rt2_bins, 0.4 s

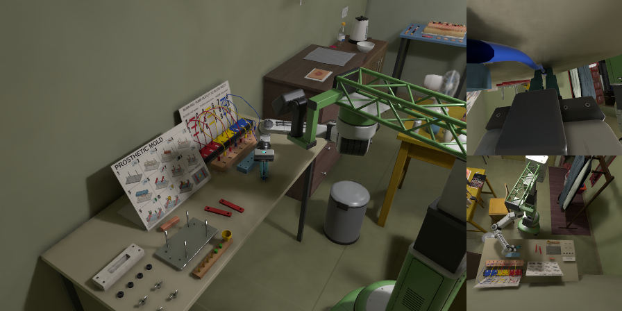R 685 109 20, -59 49 -64, -64 -77 0, 11. Base. Camera -298 1078 1086, 64 -51 -57, -63 -78 -1

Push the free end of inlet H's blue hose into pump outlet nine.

0 135 128 153 104 97 132 254 128 128 128
